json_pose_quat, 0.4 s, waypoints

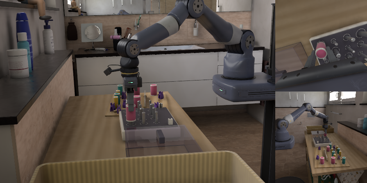R 613 304 906, 0 -1 -100, -1 -100 1, 37. Base. Camera 703 1532 1256, -9 -97 -23, -99 10 -3
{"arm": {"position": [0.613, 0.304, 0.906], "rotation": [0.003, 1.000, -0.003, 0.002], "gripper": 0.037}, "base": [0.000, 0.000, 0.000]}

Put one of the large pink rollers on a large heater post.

{"arm": {"position": [0.613, 0.304, 0.890], "rotation": [0.000, 1.000, 0.000, 0.000], "gripper": 0.031}}
